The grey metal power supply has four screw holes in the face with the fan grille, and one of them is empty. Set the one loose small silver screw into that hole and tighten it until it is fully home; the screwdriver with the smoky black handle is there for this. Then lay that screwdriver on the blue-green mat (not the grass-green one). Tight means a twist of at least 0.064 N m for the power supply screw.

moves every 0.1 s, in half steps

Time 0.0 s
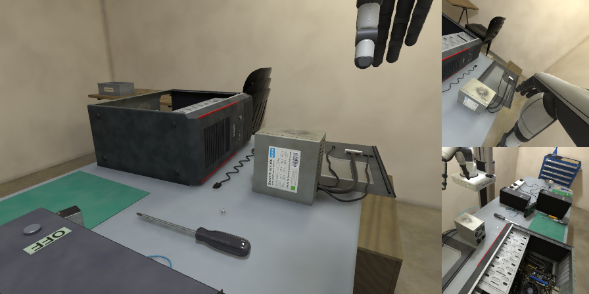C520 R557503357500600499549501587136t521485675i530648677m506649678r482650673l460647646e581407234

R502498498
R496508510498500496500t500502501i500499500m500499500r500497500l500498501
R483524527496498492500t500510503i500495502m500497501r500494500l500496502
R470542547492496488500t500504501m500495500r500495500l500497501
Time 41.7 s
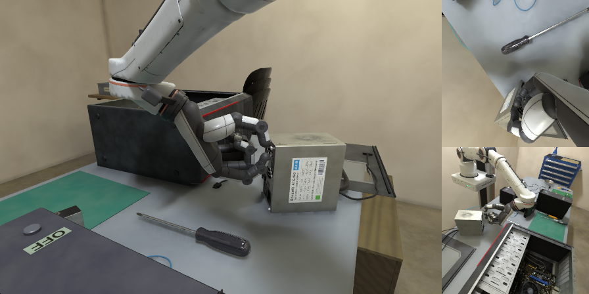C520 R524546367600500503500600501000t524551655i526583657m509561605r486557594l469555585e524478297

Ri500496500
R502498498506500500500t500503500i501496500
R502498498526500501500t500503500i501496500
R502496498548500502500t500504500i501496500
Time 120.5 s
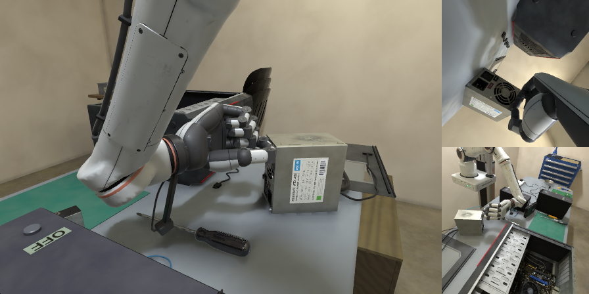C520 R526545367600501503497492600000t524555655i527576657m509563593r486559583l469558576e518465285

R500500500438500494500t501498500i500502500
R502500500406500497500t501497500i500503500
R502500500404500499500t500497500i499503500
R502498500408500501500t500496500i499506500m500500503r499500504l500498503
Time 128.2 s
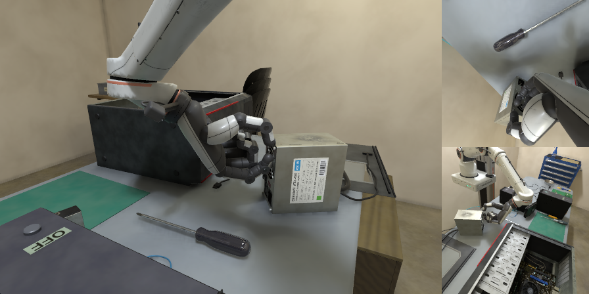C520 R525546367600500503500599514005t524547655i526586656m509561605r486557593l469556584e525468294

R504500498460502499500l501499501
R504498498482502499500
hold
hold
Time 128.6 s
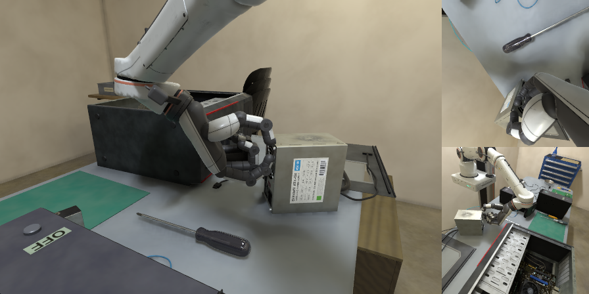C520 R526546367600501503499600500005t524547655i526586656m509561605r486557594l470555584e525475297

hold
Rt500501500
R502498496t500505500i500495500
R502498496502500498500
R502498496504500500500t500504500i500495500
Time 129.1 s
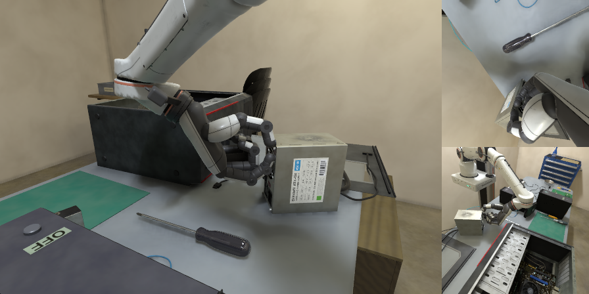C520 R526546367600500503500600501000t524551655i526583657m509561605r486557594l470555584e525475297

R502498496504500500500t500503500i501495500
Rt500503500i501495500
R500500498502500500500t500503500i501495500
R500498498504500500500t500499500i500495500
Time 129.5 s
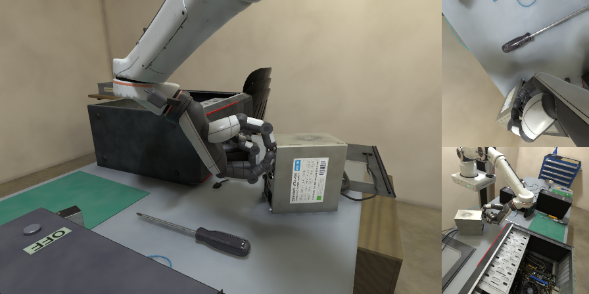C520 R526546367600500503500600503000t524554655i527578657m509561605r486557594l470555584e525474297

R502498498508500500500t500501499i500499499
R502498498526500501500t500505498i500496498m500501497r499501497l500501497
R502498500548500502500m500500495r500500496l501500496
R502496498560500502500r500500496l501501496
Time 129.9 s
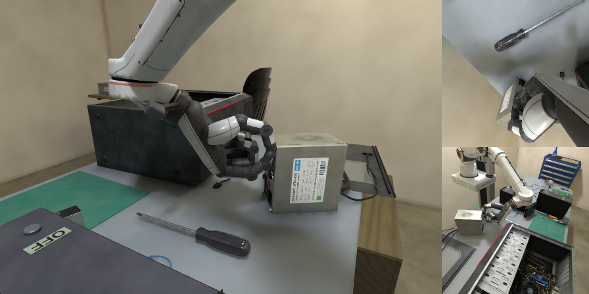C520 R526546367600499502500597523000t524554655i526576657m509562602r486557591l470556582e525468294

R502496498564498502500t501506497i501496497m500500496r500500496l501501496
R502496498570498502500i501495497m500500496r500500496
R502496498574498502500t502507497i501494497m500500496r500501496l500501497
R502498498580498501500t503507497m500500496r500501496l500501497
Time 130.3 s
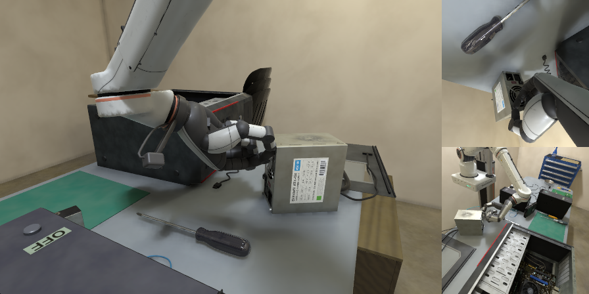C520 R526546367600500502499573568000t523554655i526576657m509562597r486557586l470557577e524458288

R502498496586498501500m500500496r499501496l500501497
R502498496566498500500m500500496r499501496l500501497
R500500498530498499500m500501496l500501497
Rt502504498i501497498m500502499r500502499l500500499
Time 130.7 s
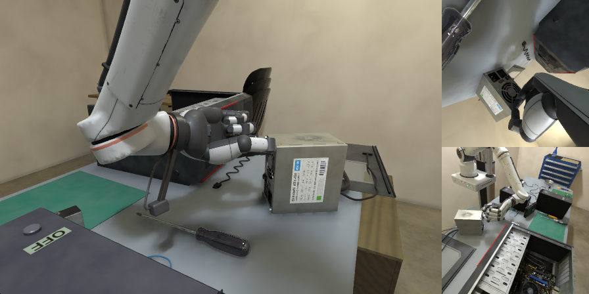C520 R526545367600501503497536593000t523555655i526575657m509562591r486558581l469559573e521458285

Rm500501501r500502501l501499501
R502498498500500500500m500500503r500501502l501499503
hold
hold
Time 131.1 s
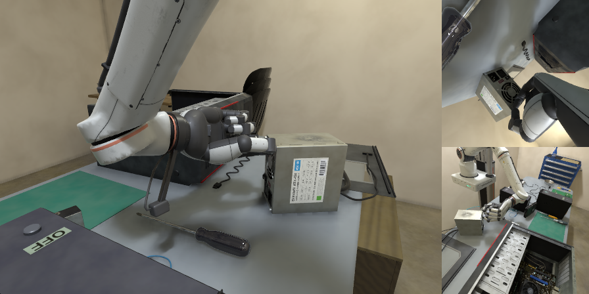C520 R526545367600501503497536593000t524555654i527576656m509563593r486559583l470558576e521458285

Rm500500502r500500501
R500500500
R502498498
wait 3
R500500498502500500500t501502499i500498499
R500500498498500498500t500501500i500499500
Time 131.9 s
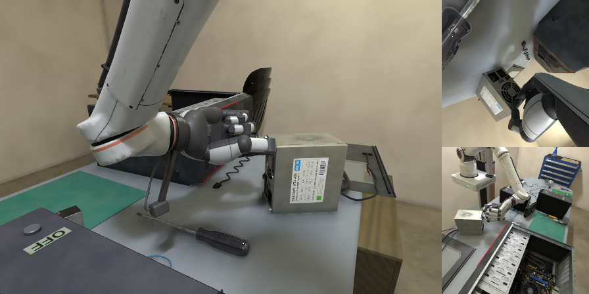C520 R526545367600500503497535594000t523555654i527576656m509563595r486559584l470558576e521458285

R500502500466500497500t500499500i500501500
R500502500430500498500t500498500i500502500
R502500500418500499500t500497500i500502500
R502498500420500501500t500497500i500503500
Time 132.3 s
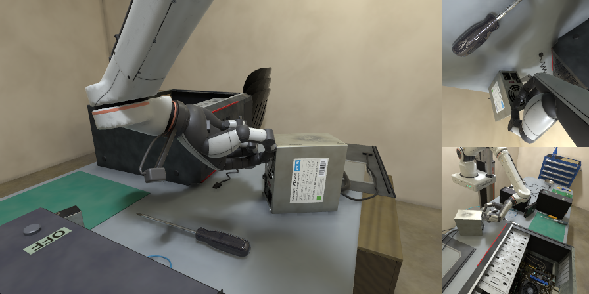C520 R526546367600498503499575566000t523553655i527578657m509563595r486559584l470558576e523458287

R502498500426502502500t501494500i499508500m500500503r500499503l500499502
R502498498430502502500m500498505r500498506l500498505
R502500498438502502500i499505500m500498506r500498507l500498505
R502500498444502500500i499502500m500499505r500498504l501499505
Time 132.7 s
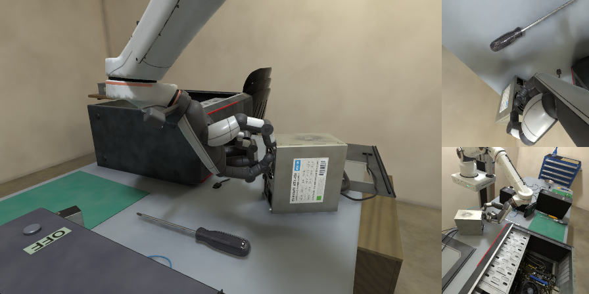C520 R526546367600500503499598521004t524548655i526586657m509561601r486557591l469556581e525466293

R504498498448502498500r500500503
R504498498466500499500m500501503r500500502l501500502
Rm500501503
R502498496r500500501l500500501
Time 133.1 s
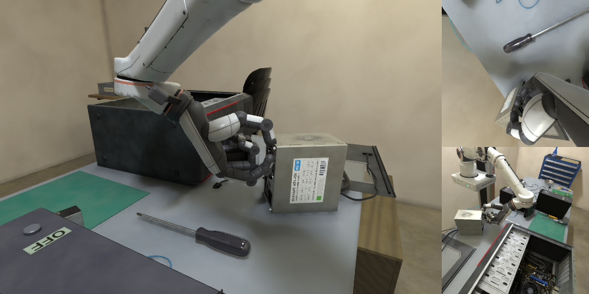C520 R526546367600500503500600500005t524547655i525586657m509562605r486557593l470556584e526474297

hold
hold
hold
R494496498
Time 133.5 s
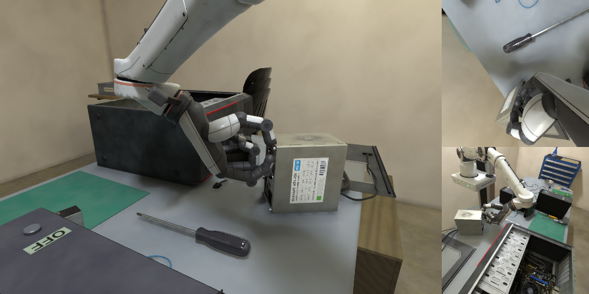C520 R526546367600500503500600500005t524547655i525586657m509562605r486557593l470556584e525475297

R490494498502502500500
R488486490514506500500
R493478484530510503500
R497472478542512505500
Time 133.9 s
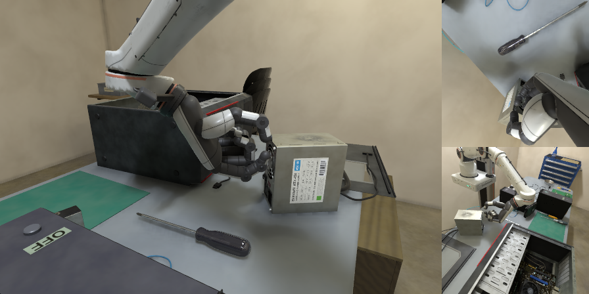C520 R523543364600501497499599515005t524547655i525586657m509562605r486557593l470556584e525471295

R501472476546514507500
R503474474548516510500
R501476474548516514500
R501480474548516516500
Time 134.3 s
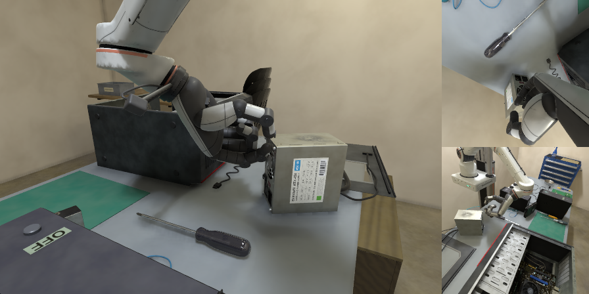C520 R523539359599512488496587550005t524547655i525586657m509562605r486557593l470556584e527455289

R499482476545518519500
R497486478543518521500
R495486478543518521500
R495488478541518523500
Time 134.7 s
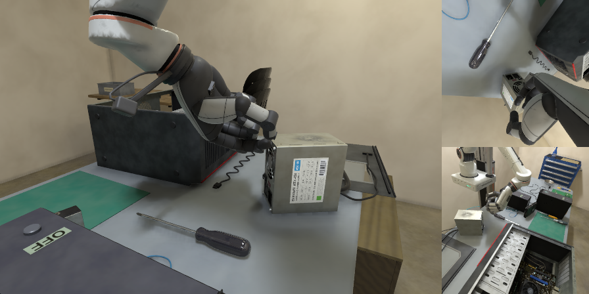C520 R522537354593532482492565576005t524547655i525586657m509562605r486557593l470556584e532442281

R493490480541518525500
R491492482539520527500
R489492482537520529500
R487492484535522531500
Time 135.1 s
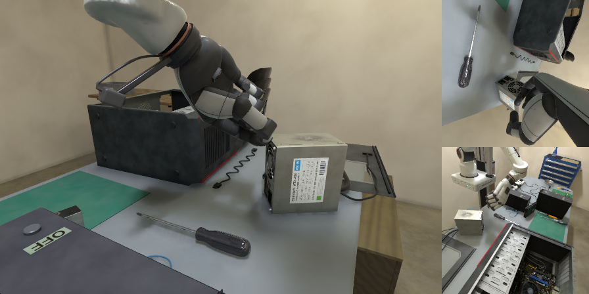C520 R519537350581556482494538592005t524547655i525586657m509562605r486557593l470556584e537431273

R485494483535522533500
R483494483533522535500
R484494485529520533500
R490496492517514521500
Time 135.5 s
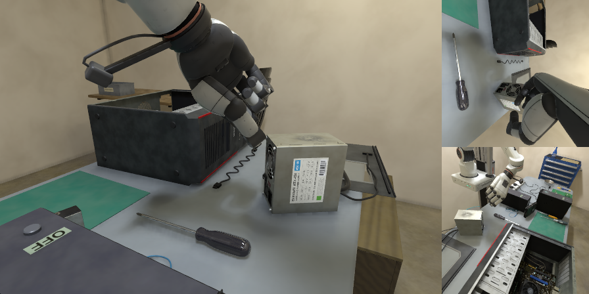C520 R514537347562577486502516599005t524547655i525586657m509562605r486557593l470556584e544424266

hold
hold
R502500498
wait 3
R502500500
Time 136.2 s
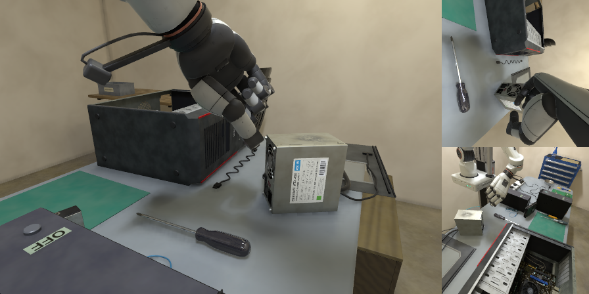C520 R514537347561578486503516599005t524547655i525586657m509562605r486557593l470556584e544423265

hold
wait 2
Rt500499502i500502503m500500502
Rt500490510i498514514m499498513r499500504l501499502
Rt499467521i497536521m497515544r499503537l502495518
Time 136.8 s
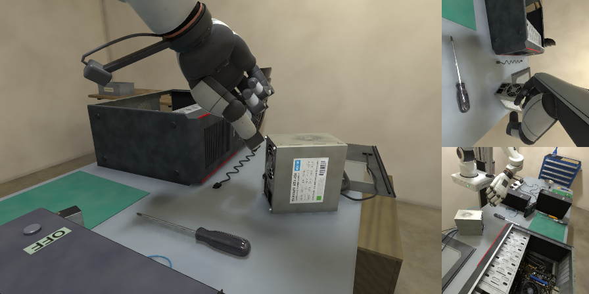C520 R514537347561578486503516599010t524544659i524592663m509561610r486557594l470555585e544423266

Rt498449519i502550515m496555565r495538572l499513553
Rt499455509i504539505m496583553r495573570l490558565
Rt498471499i507520499m500569523r497585536l488587540
Rt499487498i504508499m501532504r501554506l492572506
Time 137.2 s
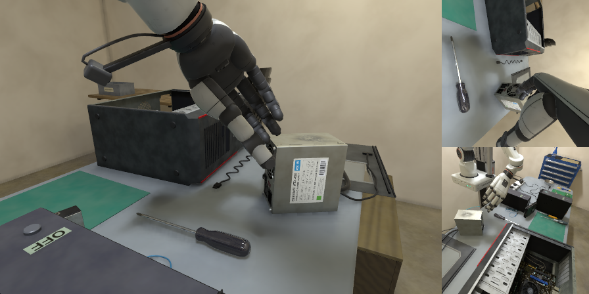C520 R514537347561578486503516599130t522490677i527644678m505639679r481625675l462610656e544423266

Ri503505499m501511499r501524497l500530493
Rl501513494
Ri500501500
Rt500502501i500498501m500498500r500498500l499506497
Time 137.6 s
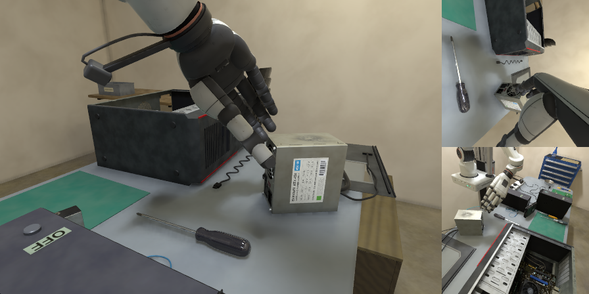C520 R514537347561578486503516599136t522485675i530648677m506649678r482649673l461644648e544423266

R500498498502502502500
R500500498504504504500t500505501i500496501m500495500r500496500l500498501
R498500498502504506500t500506502i499500500m500499500
R498500496502502506500t500513503i500498501m500498501r500496500l500497502
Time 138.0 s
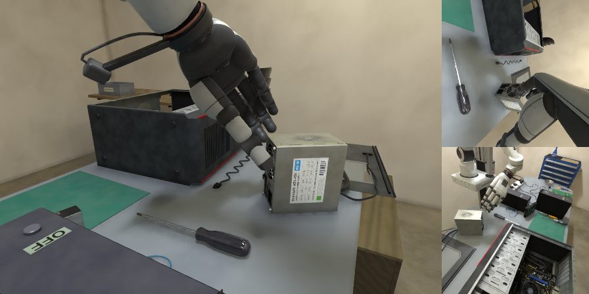C520 R513538347559579485505514599132t522490677i530642679m506645678r482645673l461643648e544423265

R498498496504504506500t499503500i500500499m500496500r500496500l499500500
R498500496504506508500t500501499r500495500l500498501
R496500498506506510500t500498498i500498499m500496499r500496500l500498501
R496502496506508512500t500502499i500497499m500495500r500495500l500497502
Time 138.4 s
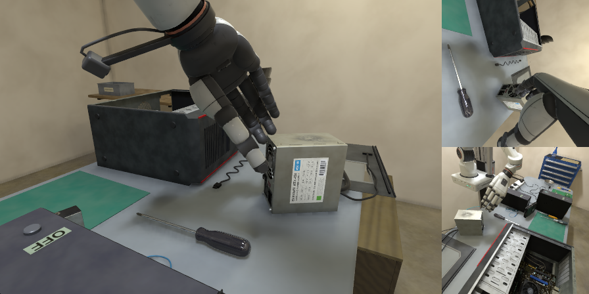C520 R512538346554583486508512599124t522495677i530641678m506641678r482640672l461639650e546422264

R492506492507512516500t500503500i500496500m500494500
R492510492509514518500t500505500i500495500m500494500r500495500l500497502
R490512492511514520500t500503500i500498500m500499500l500499501
R490514490511514522500t500511501i500495501m500498500r500495500l500496502
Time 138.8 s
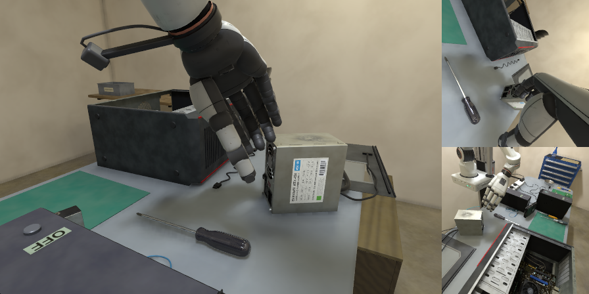C520 R509541345541590487516507598113t522500677i529635678m506635678r482634672l461636652e547420262

R490518490511514522500t500502500i500498500m500497500r500498500l500499500
R490526490511514522500t500504500i500496500m500495500r500495500l500498501
R490534490511516522500t500502499m500495500r500496500
R490536492509516522500t500504500i500496500m500495501r500494500l500494503
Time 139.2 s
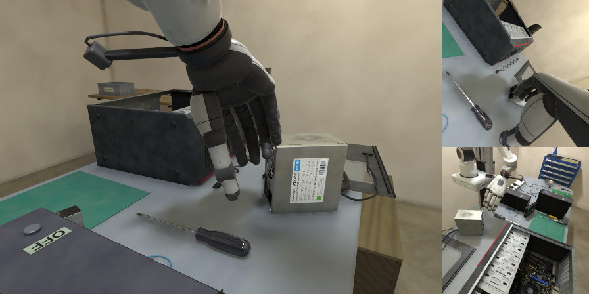C520 R506547343524597491527502596103t522505677i529631678m506630678r482629672l461634653e549419261

R490540492509514522500t500504500i500496500m500495500l500497501
R492542490511514522500t499505500i500496500m500495500r500495500l500493502
R492542490511514520500i500496500m500495500r500496500
R492538492509512516500t500504500i500496500m500495500r500495500l500493501
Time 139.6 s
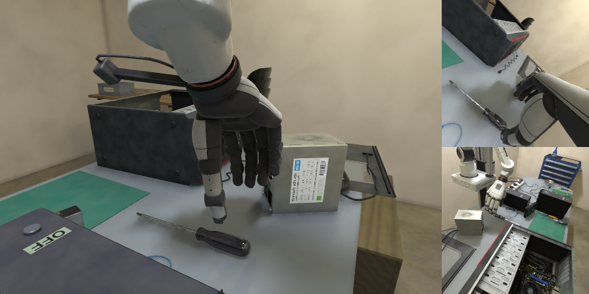C520 R503557341507600497537500593092t521511677i529626678m506624678r482623672l461626655e548420262

R494534494508510514500t500504500i500496500m500495500r500496500
R496526494506508512500t500504500i500496500m500495500r500495500l500496500
R496518496504504508500t500504500i500496500m500495500r500496500l500497500
R498514496504504506500t500504500i501491500m500495500r500495500l500496500
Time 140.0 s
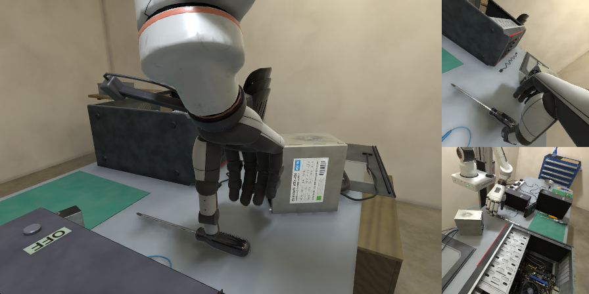C520 R501563341498600501542500591082t521515677i529621678m506617678r482617672l461619655e546421263

R498514496502504506500t500504500i501495500m500495500r500496500l500496500
R498512496502504506500t500504500i500495500m500495500r500495500l500496500
R500508498502502504500t500504500i500495500m500496500l500497500
R500506498502502502500t500504500m500497500
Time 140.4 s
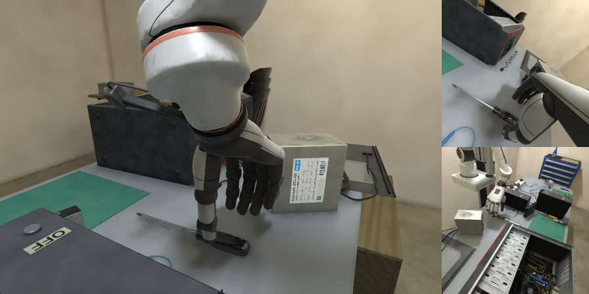C520 R500566340495600503545500590070t521520677i530613678m506611678r482611672l461614655e544422263

Rt500505500r500499500
Rt501513499i500494499m500496499
Rt500501500i500498500m500499500
R502498500t500497500i500501500m500501500
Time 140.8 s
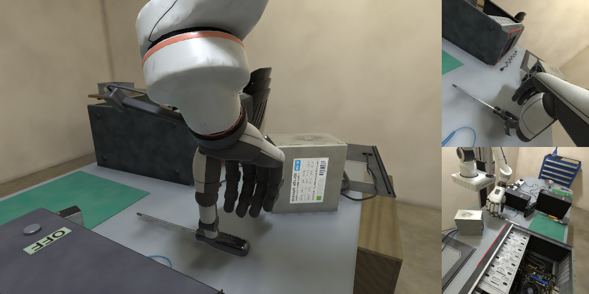C520 R500566340494600503545500589056t522530676i530607678m506608677r482611672l461614655e544422264

hold
Ri500501500
R502498500
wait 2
R500498500
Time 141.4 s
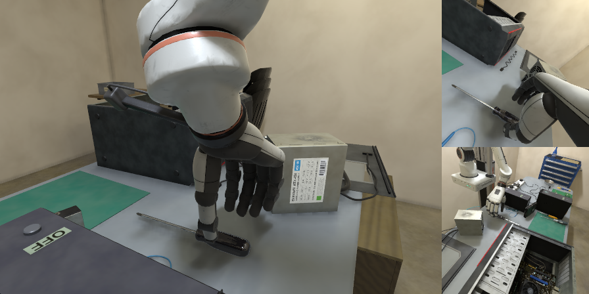C520 R500566340494600503545500589064t521524676i530609678m506610678r482611672l461614655e544422264

hold
R500502500t500502500i500497500m500497500r500497500l500499500
R498514500t500505500i500495500m500495500r500495500l500496500
R496528500i500495500r500495500l500494500
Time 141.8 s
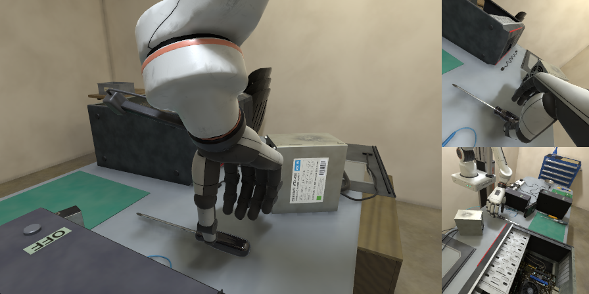C520 R500568340494600503545500589057t521527676i530606678m506606678r482607673l461611655e543423264

R498534498t500504500i500495500m500495500r500495500l500491500
R500532498t500503500i500495500m500495500r500495500l500496500
R502520498t500503500i500496500m500495500r500495500l500496500
Rt500503500r500497500
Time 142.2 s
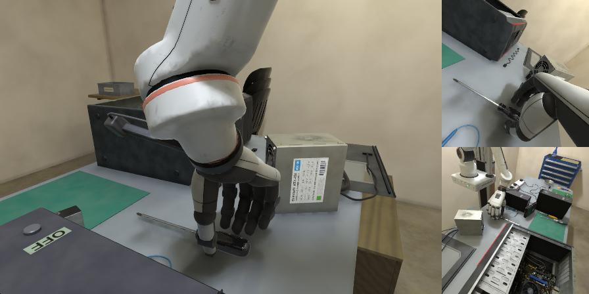C520 R499574340494600503545500589048t522531676i530600678m506600678r482601673l460604655e540426267

Rt500501500m499500500
Rt500508498i500495499m500498499
R500500500t500501500i500499500m499500500
R500502500t500506500i500497500m500498500
R502504500t500498501i500503501m500501501
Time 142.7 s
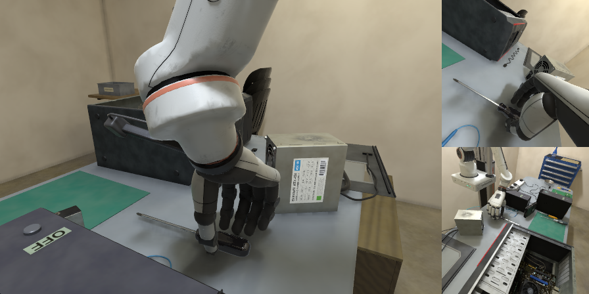C520 R499574340494600503545500589041t522535676i530597678m505599677r482600672l460603655e539427267

R502504500
R502504500
hold
R502502498
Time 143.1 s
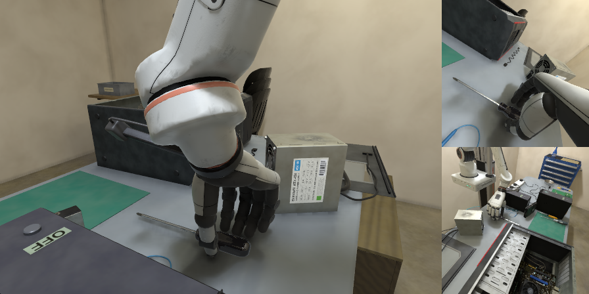C520 R499576341494600503545500589044t522534676i530599678m506599678r482600672l460603655e539427268

R502504498
R502504498
R500502500
R502498500
R502498498
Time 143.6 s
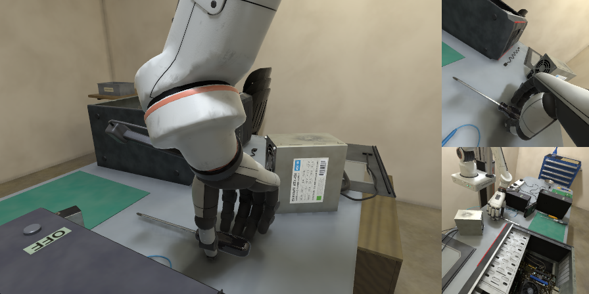C520 R499576340495600503545499589044t522534676i530600678m506599678r482600672l460603655e539427268

hold
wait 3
R500498500
Rt500502501i500496500m500497500r500498500l500497500
Rt500508500i500490500m500491500r500492500l500492500
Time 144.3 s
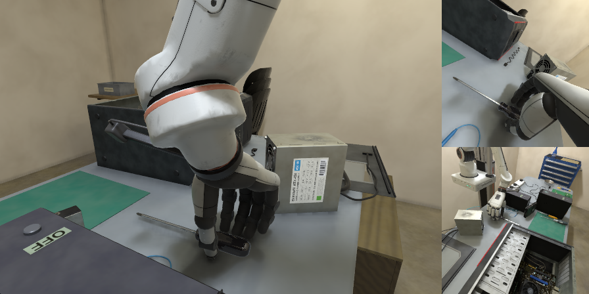C520 R499576340494600503545500589043t522534677i530599678m506599678r482600672l460602655e539427268

Rt500512500i500487500m500487500r500488500l501488500
Rt500505500i500496500m500492500r500492500l501492500
Rt500505499i500497499m500499499r500494500l500494500
Rt501514496i499494497m500500498
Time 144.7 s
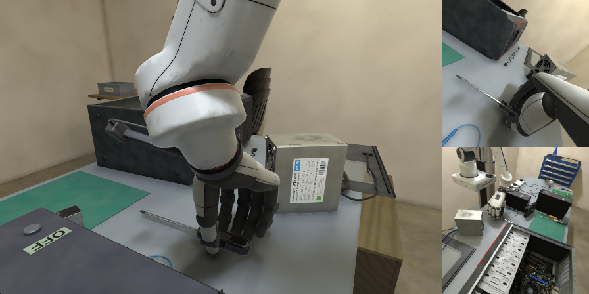C520 R499576340494600503545500589027t522541677i530590678m505590678r482589673l461591655e539427268

Rt501522493i499489496m500497497r500497499
Rr500497499
R502494500t500520494i500487497m501494499r500496499l500499500
R502484498
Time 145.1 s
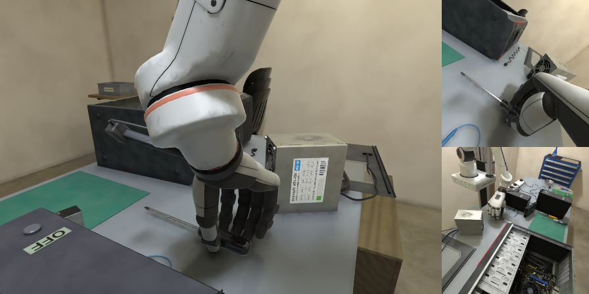C520 R499576340494600503545500589024t523545676i530590678m506590677r482588673l460589655e539427268

R502472498
R502458498i499487496m500495498
R502446498
R500434500
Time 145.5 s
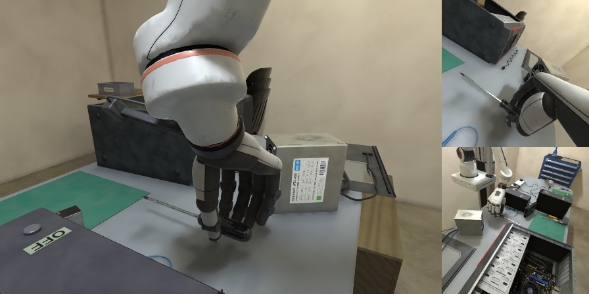C520 R499568340494600504545499589024t523544676i530590678m506589678r482587673l460588655e543423264

R500434500
R500458500
hold
hold
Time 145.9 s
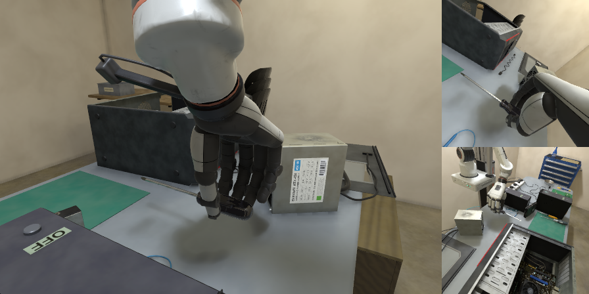C520 R499559340494600503545500589024t523544676i530590678m506589678r482587673l460588655e547419261

hold
R502498498
hold
R502498498
hold
Rt499520494m500496498r501496499
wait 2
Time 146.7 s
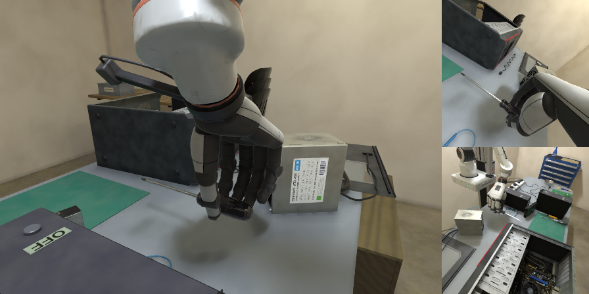C520 R499559340494600503545500589024t523544676i530590678m506589677r482587673l460588655e547419261

R500490504496488492500
R496482508491476480500
R494472514485464469500
R493468516479458463500
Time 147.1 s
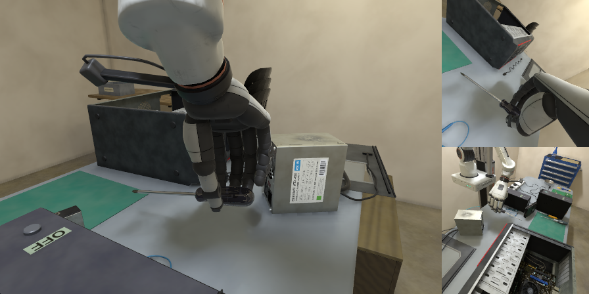C520 R499555342512599495526501597024t523544676i530590678m506589677r482587673l460588655e547420261

R493466516477454463500t498520494
R493466516475450463500
R494464514475450463500
R496462514473448465500
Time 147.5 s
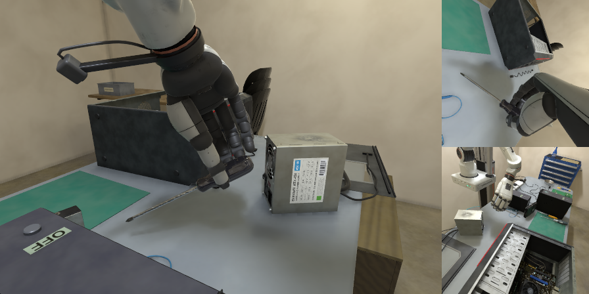C520 R499547345543590487492518598024t522544676i530590678m506589677r482587673l460588655e544422265

R496464512471448467500
R498466512471448469500
R496468514471448471500
R496470514469446471500
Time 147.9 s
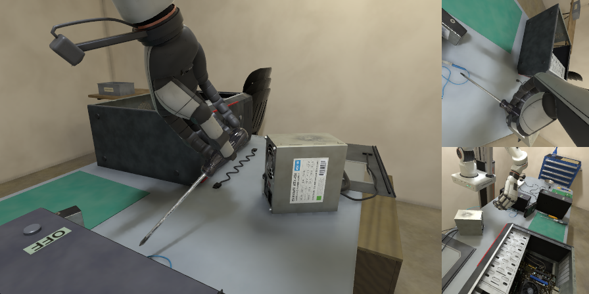C520 R499539348567574491463543582024t522544676i530590678m506589677r482587673l460588655e541426268

R494472512469446475500t497520494m500496499r501495498
R494474512469444477500
R492476514469444477500
R492482514469444479500
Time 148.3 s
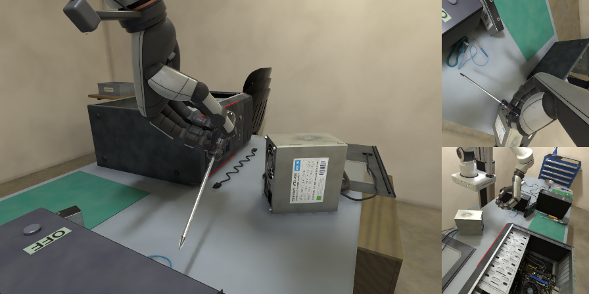C520 R497533352580560507445568549024t522544676i530589678m505589678r483587673l460588655e538430272

R490486514469444481500
R488488512468444485500
R486492512468442487500
R484496513468442487500
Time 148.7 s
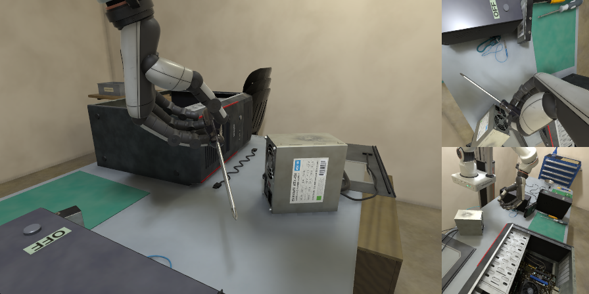C520 R494531356579555529442581505024t522544676i530589678m505589678r483587673l460588655e535434275

R482502513470440489500
R480504511470440491500
R478506509470440493500
R474510509472440495500
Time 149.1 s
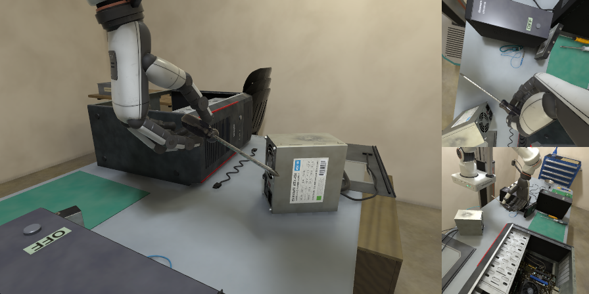C520 R488533360564559550455581462024t522544676i530589678m505589678r483587673l460588655e532438277

R472514509474440497500
R470516507474438499500
R466520505476438501500
R464520503476438503500
